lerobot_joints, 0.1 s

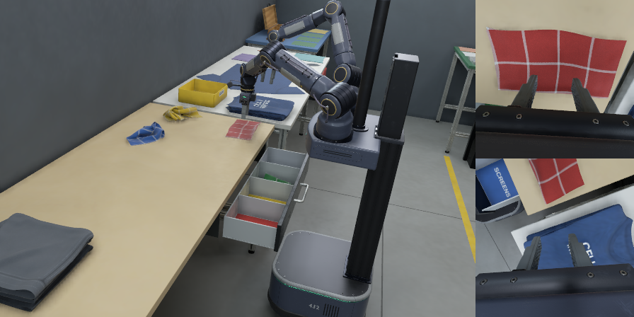R joints 34 27 21 92 -22 59 -81, 473 -349 1012, 4 17 -98, 97 -24 0, 42. L joints -27 79 18 56 141 -64 -120, 518 -144 881, -1 1 -100, 9 -100 -1, 52. Torso joints 580. Base. Camera -50 1929 1633, 25 -87 -42, -95 -31 8
{"right_j1.pos": 34.3, "right_j2.pos": 27.2, "right_j3.pos": 21.2, "right_j4.pos": 91.8, "right_j5.pos": -22.1, "right_j6.pos": 59.1, "right_j7.pos": -81.2, "right_grip.pos": 38, "left_j1.pos": -26.5, "left_j2.pos": 78.7, "left_j3.pos": 17.6, "left_j4.pos": 56.2, "left_j5.pos": 141.2, "left_j6.pos": -64.2, "left_j7.pos": -120.1, "left_grip.pos": 48, "t1.pos": 579.7, "forward.pos": 0.0, "left.pos": 0.0, "turn_left.pos": 0.0}

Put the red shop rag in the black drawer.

{"right_j1.pos": 34.3, "right_j2.pos": 27.1, "right_j3.pos": 21.2, "right_j4.pos": 91.8, "right_j5.pos": -22.1, "right_j6.pos": 59.1, "right_j7.pos": -81.2, "right_grip.pos": 38, "left_j1.pos": -25.6, "left_j2.pos": 83.8, "left_j3.pos": 17.4, "left_j4.pos": 51.8, "left_j5.pos": 139.8, "left_j6.pos": -62.6, "left_j7.pos": -120.8, "left_grip.pos": 48, "t1.pos": 579.7, "forward.pos": 0.1, "left.pos": -0.1, "turn_left.pos": 0.0}
